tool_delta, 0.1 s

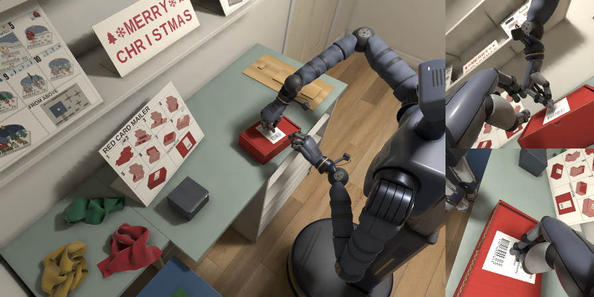R 211 1078 929, 9 99 5, -85 10 -51, 0, tips 13 48 119, 24 46 124, 3 49 125, -13 51 122, -27 52 109. L 279 1030 825, -60 49 63, 32 87 -38, 20, tips 15 -29 124, 24 -64 125, 6 -65 126, -10 -40 66, -21 -40 60. Base. Camera 2033, 0 79 61, 100 0 0

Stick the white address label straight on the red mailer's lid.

R500501515500500500500t498495501i502505502m500501501r500501500l500501500 L500500501500500500499t500500500i500500500m500500500r500500500l499500500 B500500500
